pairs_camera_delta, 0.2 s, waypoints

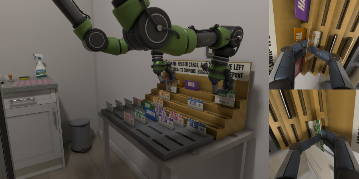R 364 17 745, 39 74 55, 77 -59 24, 0, tips 0 9 135, 12 20 147, -12 20 146. L 199 -36 1019, 54 78 31, -67 62 -40, 0, tips 0 -7 135, 12 -18 147, -12 -18 147. Base. Camera 305, -1 -98 -20

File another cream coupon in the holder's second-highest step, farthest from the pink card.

R: position x=-2 y=+6 z=+1 rotation rx=+0.1 ry=-0.1 rz=-0.2 grip=+1 thumb thumb_x=+0 thumb_y=+2 thumb_z=-1 index index_x=+0 index_y=-4 index_z=-1 middle middle_x=+0 middle_y=-4 middle_z=-2 | L: position x=+0 y=+4 z=+1 rotation rx=+0.1 ry=-0.1 rz=+0.2 thumb thumb_x=+0 thumb_y=-1 thumb_z=+0 index index_x=+0 index_y=+4 index_z=-1 middle middle_x=+0 middle_y=+3 middle_z=-1 | base forward=+1 left=+0 turn_left=+0.0
